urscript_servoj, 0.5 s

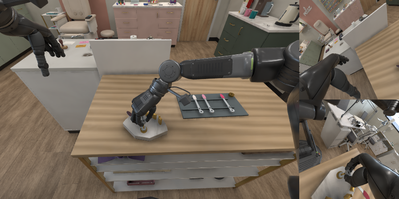R joints 109 33 -113 102 133 -49 -64, 400 -30 99, 7 3 -100, -38 92 0, 12, tips 15 34 124, 23 60 125, 6 61 125, -10 43 56, -22 42 51. L joints 108 51 -70 102 -103 95 -132, 500 239 319, 0 0 -100, -100 0 0, 96, tips 15 12 123, 21 -106 124, 4 -106 125, -13 -107 122, -28 -104 102. Torso joints 284. Camera 99 -10 517, 71 -10 -70, -13 -99 1
servoj([1.8997, 0.5710, -1.9636, 1.7884, 2.3149, -0.8534, -1.1221]) # right
rq_move(224) # right
set_thumb([0.015, 0.034, 0.124]) # right
set_index([0.023, 0.060, 0.125]) # right
set_middle([0.006, 0.061, 0.125]) # right
set_ring([-0.010, 0.043, 0.056]) # right
set_little([-0.022, 0.042, 0.051]) # right
servoj([1.8786, 0.8858, -1.2194, 1.7815, -1.7965, 1.6666, -2.2999]) # left
rq_move(0) # left
set_thumb([0.015, 0.012, 0.123]) # left
set_index([0.021, -0.106, 0.124]) # left
set_middle([0.004, -0.106, 0.125]) # left
set_ring([-0.013, -0.107, 0.122]) # left
set_little([-0.028, -0.104, 0.102]) # left
set_torso([0.284])

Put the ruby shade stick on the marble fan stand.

servoj([1.8755, 0.5688, -1.9702, 1.7879, 2.2948, -0.8348, -1.1261]) # right
rq_move(254) # right
set_thumb([0.016, 0.049, 0.119]) # right
set_index([0.022, 0.052, 0.123]) # right
set_middle([0.006, 0.052, 0.121]) # right
set_ring([-0.011, 0.043, 0.056]) # right
set_little([-0.021, 0.041, 0.052]) # right
